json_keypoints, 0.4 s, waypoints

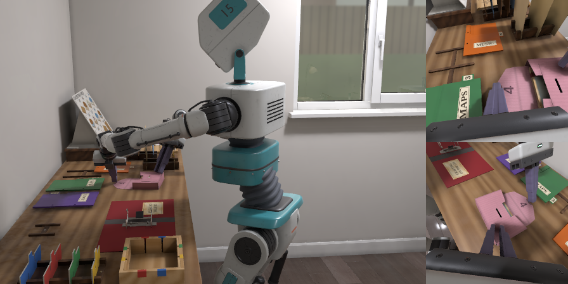R 501 -120 49, 11 54 -83, 98 -19 0, 13. L 650 0 24, 31 -53 -79, -87 -50 0, 0. Base. Camera -606 1556 602, 44 -87 -21, -89 -45 0
{"right": {"points": [487.7, -184.8, 149.0, 484.5, -116.4, 49.1, 517.0, -122.7, 49.2]}, "left": {"points": [612.7, 64.4, 118.2, 641.3, -4.7, 23.8, 658.6, 5.4, 23.8]}, "base": [0.0, 0.0, 0.000]}

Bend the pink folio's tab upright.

{"right": {"points": [487.3, -184.3, 141.0, 483.1, -117.0, 40.4, 515.5, -123.3, 40.3]}, "left": {"points": [628.3, 70.5, 118.6, 656.8, 1.5, 24.2, 674.1, 11.5, 24.2]}, "base": [-0.1, 0.0, 0.000]}
